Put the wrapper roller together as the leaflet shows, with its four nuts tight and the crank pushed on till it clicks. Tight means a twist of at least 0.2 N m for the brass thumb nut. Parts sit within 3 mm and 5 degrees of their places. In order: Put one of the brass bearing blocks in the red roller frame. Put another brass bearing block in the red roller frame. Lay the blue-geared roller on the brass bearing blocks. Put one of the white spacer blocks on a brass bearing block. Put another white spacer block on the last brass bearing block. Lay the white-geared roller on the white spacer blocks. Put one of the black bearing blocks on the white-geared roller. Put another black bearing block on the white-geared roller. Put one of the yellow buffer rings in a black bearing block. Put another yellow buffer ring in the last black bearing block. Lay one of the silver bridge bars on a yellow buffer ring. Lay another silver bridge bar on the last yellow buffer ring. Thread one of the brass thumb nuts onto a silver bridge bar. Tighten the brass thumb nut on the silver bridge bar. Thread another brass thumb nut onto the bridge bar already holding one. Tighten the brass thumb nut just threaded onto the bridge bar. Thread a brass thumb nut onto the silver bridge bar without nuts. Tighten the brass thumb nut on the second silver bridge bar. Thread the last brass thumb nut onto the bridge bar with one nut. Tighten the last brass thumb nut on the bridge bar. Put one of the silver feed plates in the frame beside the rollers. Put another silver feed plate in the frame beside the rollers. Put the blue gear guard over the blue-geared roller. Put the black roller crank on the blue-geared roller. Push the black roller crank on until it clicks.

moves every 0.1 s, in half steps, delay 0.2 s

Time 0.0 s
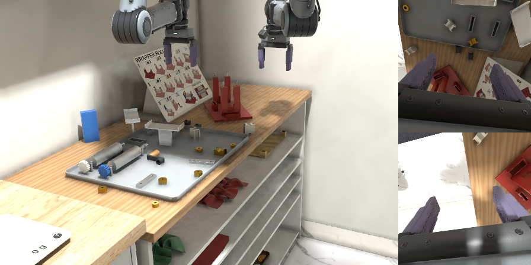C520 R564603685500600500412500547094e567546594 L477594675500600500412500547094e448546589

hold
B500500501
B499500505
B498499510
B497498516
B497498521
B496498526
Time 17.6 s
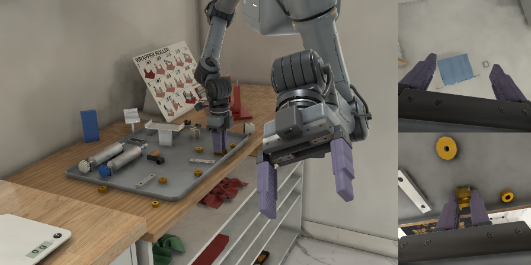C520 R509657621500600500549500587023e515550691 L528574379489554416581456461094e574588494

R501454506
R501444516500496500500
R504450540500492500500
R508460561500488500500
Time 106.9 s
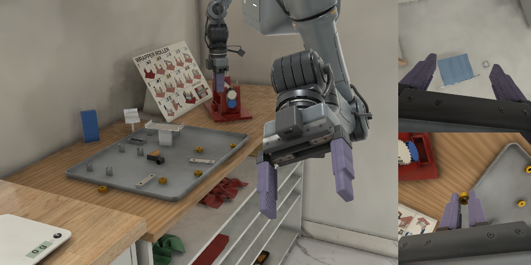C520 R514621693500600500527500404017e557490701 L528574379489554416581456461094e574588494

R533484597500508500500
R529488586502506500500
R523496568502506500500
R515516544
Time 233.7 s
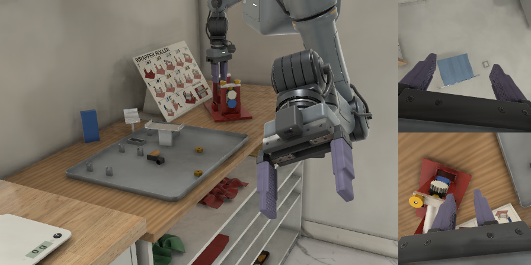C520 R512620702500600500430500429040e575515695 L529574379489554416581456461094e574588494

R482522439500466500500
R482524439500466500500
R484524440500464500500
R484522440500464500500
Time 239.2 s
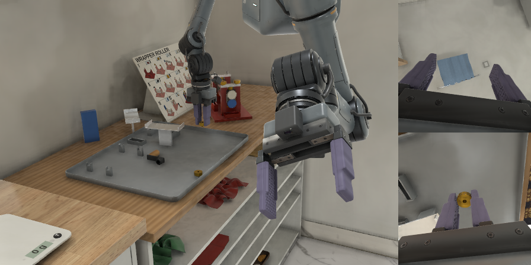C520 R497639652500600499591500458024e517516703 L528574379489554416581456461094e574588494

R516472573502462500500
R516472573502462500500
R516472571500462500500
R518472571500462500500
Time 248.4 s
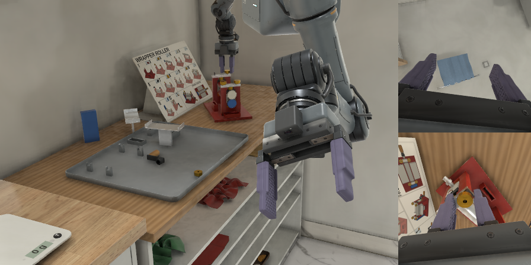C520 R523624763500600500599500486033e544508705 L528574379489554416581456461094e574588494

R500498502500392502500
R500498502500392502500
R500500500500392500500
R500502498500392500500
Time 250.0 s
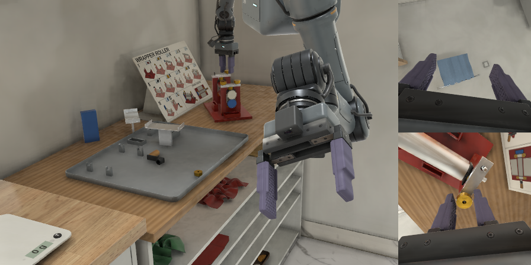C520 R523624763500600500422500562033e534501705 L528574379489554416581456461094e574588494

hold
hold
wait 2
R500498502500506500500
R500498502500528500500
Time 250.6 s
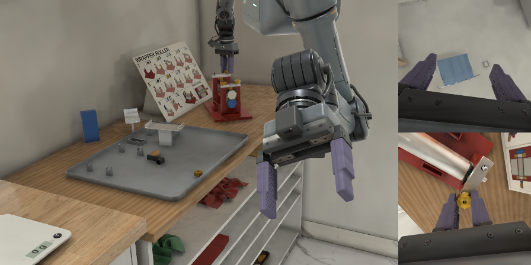C520 R523624763500600500422500562024e534501705 L528574379489554416581456461094e574588494

R500498502500556500500
R500500502500582500500
R500500500500598500500e516510501
R500500500500606500500
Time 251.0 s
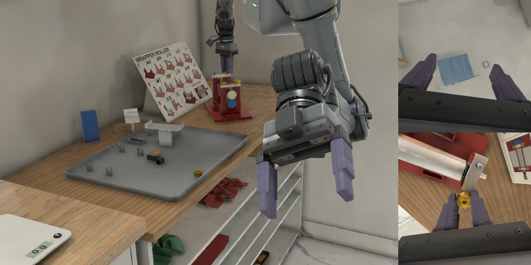C520 R523624763500600500452500588024e535501705 L529574379489554416581456461094e574588494

R500500500500608500500
R500500500500608500500
R500500500500608500500
R500500500500608500500e516510501
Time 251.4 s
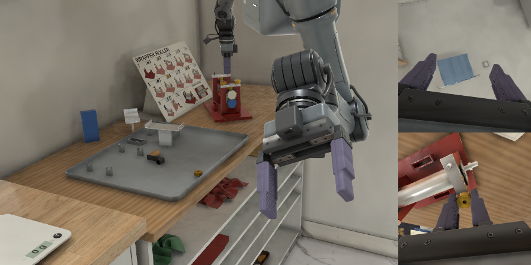C520 R523624763500600500522500598024e539503706 L528574379489554416581456461094e574588494

R500500500500608500500
R500500500500608500500
R500500500500608498500e515518499
R498500500500608500500
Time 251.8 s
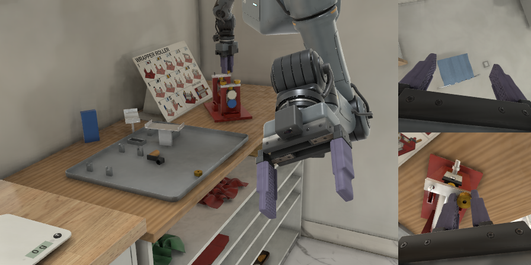C520 R523624764500600500587500549024e542505705 L529574379489554416581456461094e574588494

R498500500500608500500
R498500500500608500500
R498500500500608500500
R498500500500606500500e515526499
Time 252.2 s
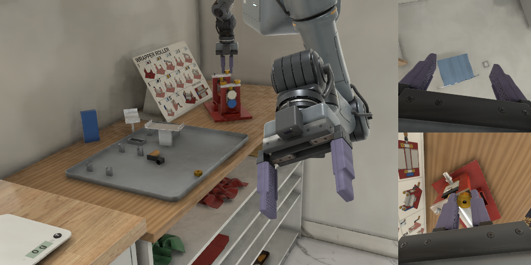C520 R523624764500600500595500468024e545509705 L529574379489554416581456461094e574588494

R498500500500606500500
R498500500500608500500
R498500500500608500500
R498500500500608500500
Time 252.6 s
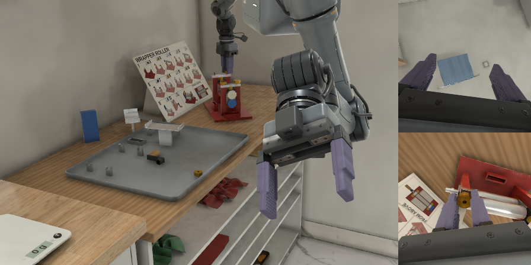C520 R523624763500600500531500405024e548514704 L529574379489554416581456461094e574588494

R498500500500608500500e507530497
R498500500500608500500
R498500502500608500500
R498500502500608500500
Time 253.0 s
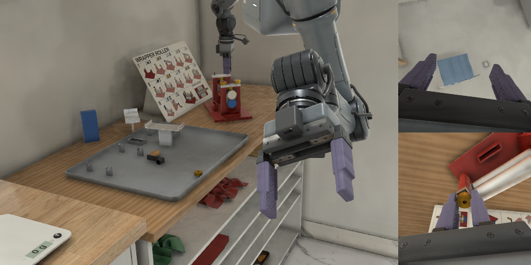C520 R523624763500600500460500409024e550520703 L529574379489554416581456461094e574588494

R498500502500606500500
R498500502500590500500
R498500502502568500500
R498500502502538500500
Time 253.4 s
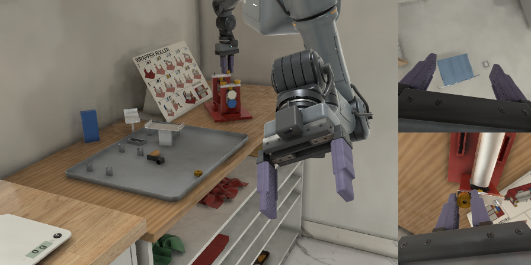C520 R523624763500600500404500473024e550525702 L529574379489554416581456461094e574588494

hold
hold
R498500502500500500514
R498500502500500500509
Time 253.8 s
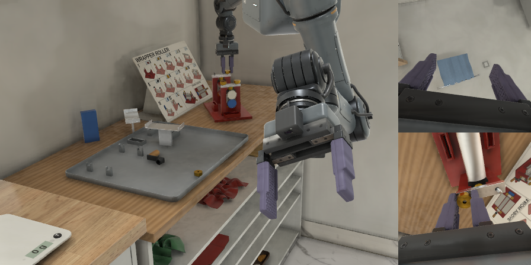C520 R523624763500600500401500490024e551527702 L529574379489554416581456461094e574588494

hold
hold
hold
hold
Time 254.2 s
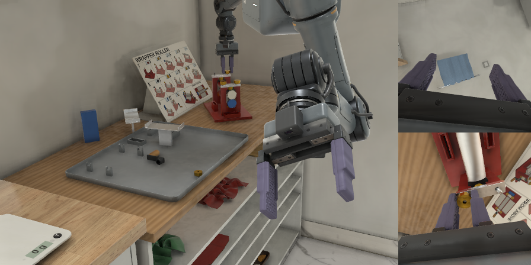C520 R523624763500600500401500490036e550527702 L529574379489554416581456461094e574588494

R502500500500494500500
R502500500500472500500
R500500500500444500500
R500500500500418500500e502486500
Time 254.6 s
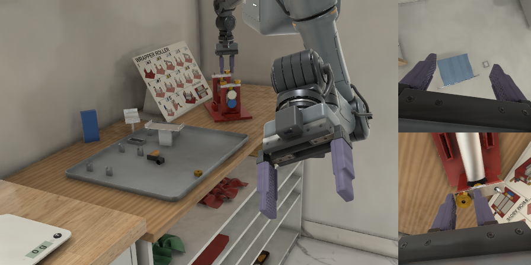C520 R523624764500600500402500480033e550526702 L529574379489554416581456461094e574588494

R500500500500400500500
R500500500500394500500
R500498500500392500500
R500500500500392502500
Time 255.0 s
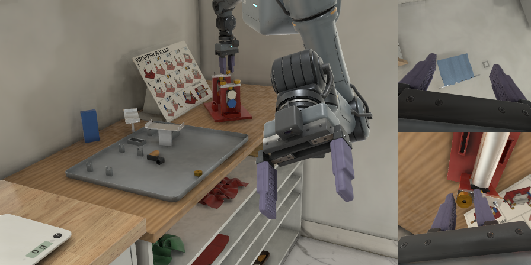C520 R523624764501600500439500421033e550521703 L529574379489554416581456461094e574588494

R500500500500392500500
R500500500500392500500
R498500500500392500500e491478502
R500500500500392500500
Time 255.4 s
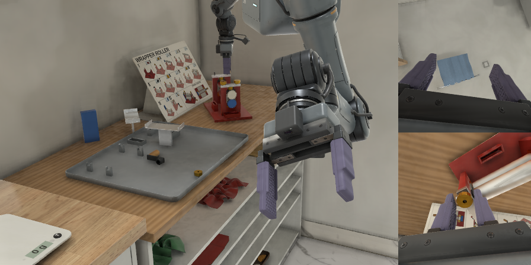C520 R523624764500600500507500400033e548515704 L529574379489554416581456461094e574588494

R500500500500392500500
R500500500500392500500
R500498500500394500500e493486503
R500500500500392500500
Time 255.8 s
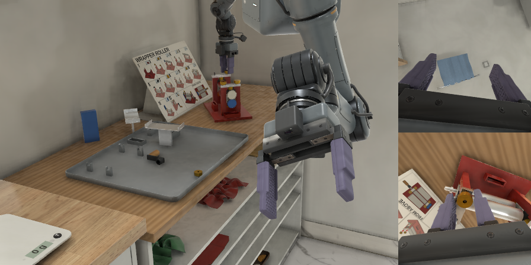C520 R523624763500600500585500447033e545510705 L528574379489554416581456461094e574588494

R502500500500392502500
R500500500500392502500
R500500500500394500500
R500500500500392500500
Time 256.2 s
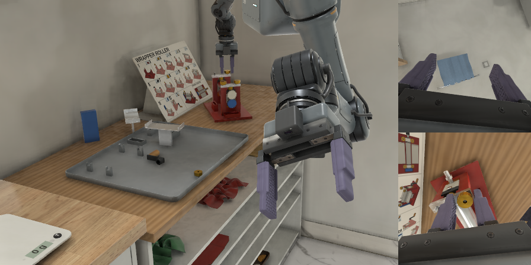C520 R523624763500600500596500527033e543506705 L529574379489554416581456461094e574588494

R500500500500392500500
R500500500500392500500e494494501
R500500500500392500500
R500498502500392502500
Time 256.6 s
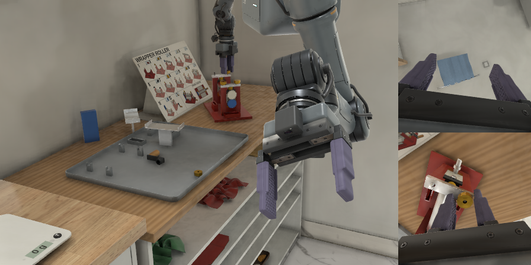C520 R523624763501600500554500584033e539504706 L529574379489554416581456461094e574588494

R500498500500392500500
R500500500500392500500
R500502500500396500500
R500500500500412500500
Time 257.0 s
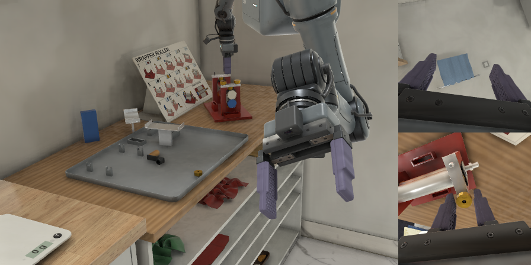C520 R523624763500600500474500596033e536502705 L529574379489554416581456461094e574588494

R500500500500432500500
R500500500500462500500
hold
hold
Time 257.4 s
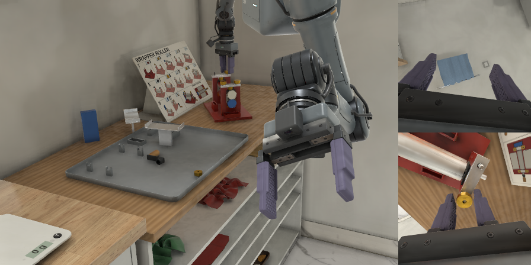C520 R523624763500600500422500563033e534501705 L528574379489554416581456461094e574588494

R500498500500500500467
hold
hold
hold
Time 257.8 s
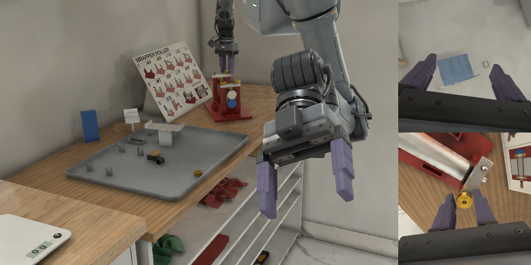C520 R523624763500600500422500562032e534501705 L528574379489554416581456461094e574588494

hold
hold
R500500502500506500500
R500500502500528500500
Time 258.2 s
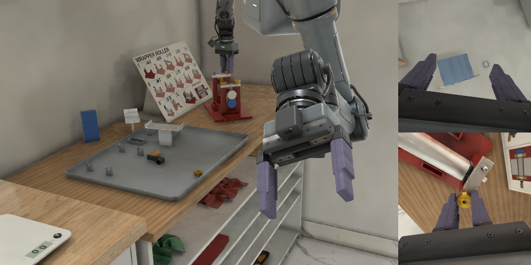C520 R523624763500600500422500563024e534501705 L529574379489554416581456461094e574588494

R500500502500554500500
R500500502500582500500e514508501
R500500502500600500500
R500502500500606500500
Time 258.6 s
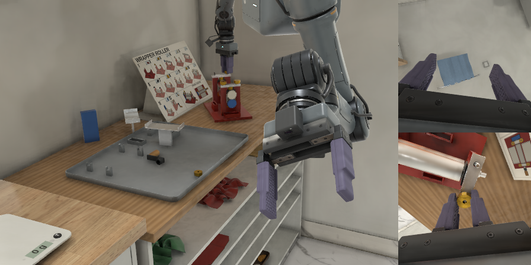C520 R523624763500600500461500592024e536501705 L528574379489554416581456461094e574588494

R500502500500608500500
R500502500500608500500
R500502500500608500500e518510502
R500502500500608500500
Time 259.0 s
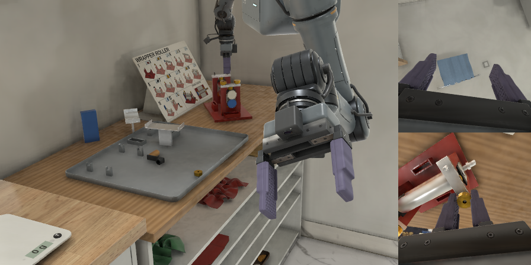C520 R523624763500600500542500591024e538503706 L528574379489554416581456461094e574588494

R500502500500608500500
R500502500500608500500
R500502500500608500500e516518499
R500502500500608500500
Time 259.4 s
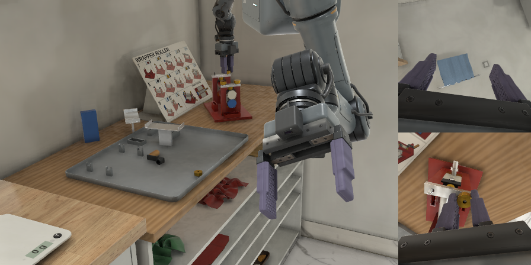C520 R523624764500600500595500530024e541505705 L528574379489554416581456461094e574588494

R498502500500608500500
R498502500500608500500
R498502500500608498500e513524497
R498502500500608498500 Le498502502
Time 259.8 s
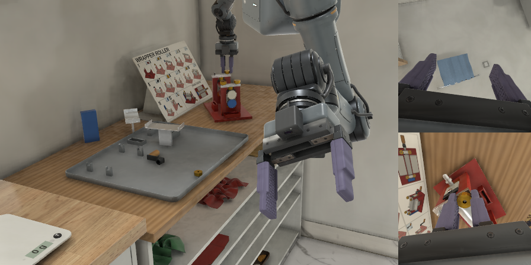C520 R523624764500600500591500459024e545509705 L529574379489554416581456461094e574588494

R498502500500608500500
R498502500500608500500
R498502500500608500500e511530496
R498502500500608500500
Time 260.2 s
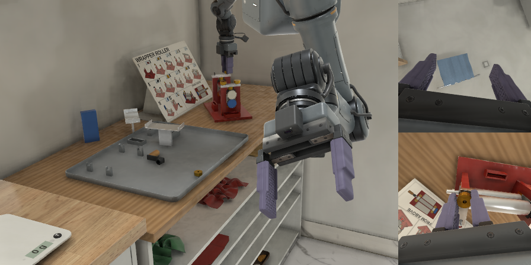C520 R523624764500600500530500405024e548514705 L529574379489554416581456461094e574588494

R498502500500608500500
R498502502500608500500
R498502502500608500500
R498502502502608500500
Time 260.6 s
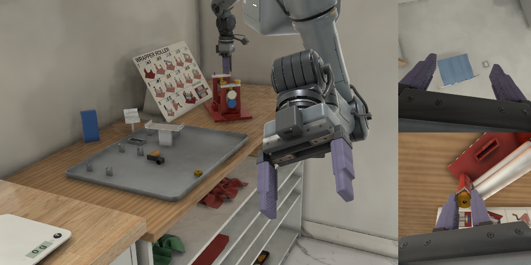C520 R523624763500600500441500419024e550520703 L529574379489554416581456461094e574588494

R498502502502604500500
R498502502500590500500e500532492
R498502502500570500500
R498502502502538500500
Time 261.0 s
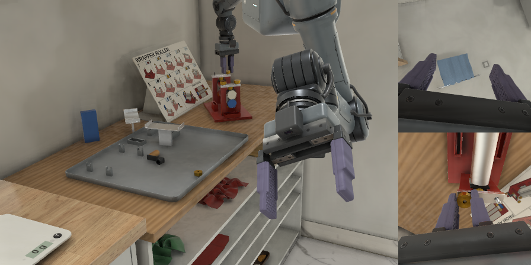C520 R523624763500600500404500472024e550526702 L529574379489554416581456461094e574588494

hold
hold
R498502502500500500515
R498502502500500500509
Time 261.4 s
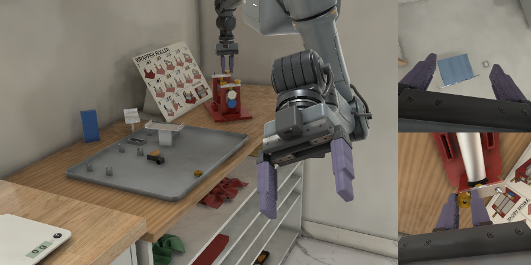C520 R523624763500600500401500489024e551528702 L529574379489554416581456461094e574588494

hold
hold
hold
hold
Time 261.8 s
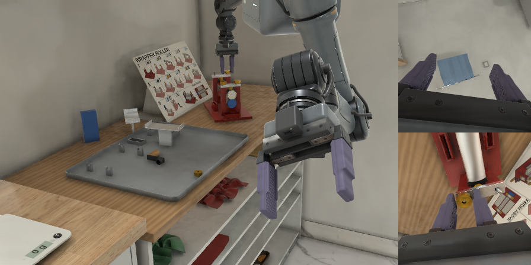C520 R523624763500600499401500490039e550528702 L529574379489554416581456461094e574588494

hold
hold
hold
hold
R500500500500496500500
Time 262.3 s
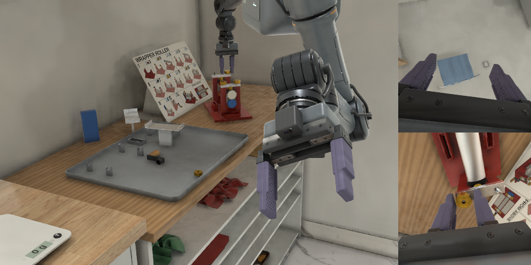C520 R523624763500600500401500489033e550528702 L528574379489554416581456461094e574588494

R500500500500472500500
R500500500500444500500
R500498500500418500500
R502500500500400500500
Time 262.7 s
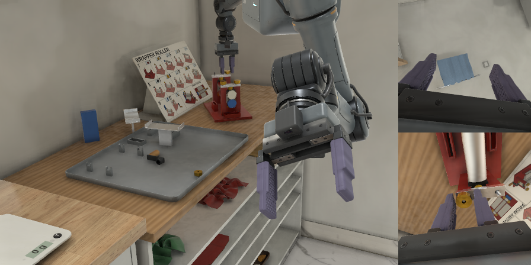C520 R523624764500600500408500460033e550526702 L528574379489554416581456461094e574588494

R500500500500394500500
R500500500500394502500
R500500500500392502500
R500500500500392500500
